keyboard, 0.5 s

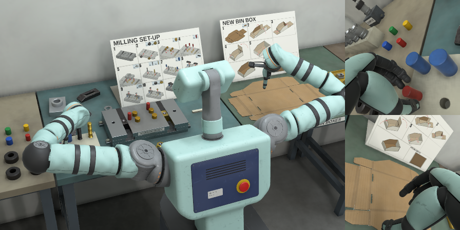R 414 934 1487, 0 100 0, 26 0 97, 29, tips 13 11 104, 13 68 105, 5 36 62. L -380 1082 1234, 0 100 0, 95 0 -32, 27, tips 12 -19 104, 20 -59 105, 6 -59 105. Base. Camera 1135, 2 60 80, 100 -4 0

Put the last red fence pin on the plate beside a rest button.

L> x14 thumb 0 -7 0 index 0 7 0 middle 0 7 0
